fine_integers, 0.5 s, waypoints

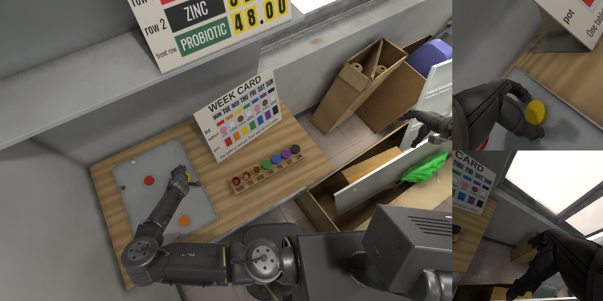R 419 -314 372, 0 0 -100, 100 0 0, 81, tips 13 -10 103, 18 89 104, 3 90 105, -11 90 102, -24 88 86. L 417 484 28, 0 0 -100, -98 -22 0, 56, tips 13 -3 105, 20 -72 105, 5 -73 105, -9 -34 56, -18 -33 50. Base. Camera 122 282 1009, 39 0 -92, -6 -100 -3
41906,-31358,37183,-22217,-22189,30,8060,1256,-1041,10327,1775,8903,10426,331,8964,10527,-1054,8993,10217,-2366,8786,8575,41737,48396,2785,-24554,19593,6,5626,1262,-343,10498,1985,-7207,10534,503,-7252,10529,-872,-3365,5552,-1781,-3320,4969,0,0,0

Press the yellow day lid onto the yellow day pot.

41918,-31387,37168,-22220,-22197,26,8060,1252,-1034,10329,1776,8898,10428,330,8961,10529,-1056,8989,10218,-2367,8783,8577,41782,48227,1713,-24468,19656,18,2706,1246,-1340,10403,1988,-6284,10537,502,-6324,10533,-878,-3357,5539,-1751,-3324,4956,11,-21,1
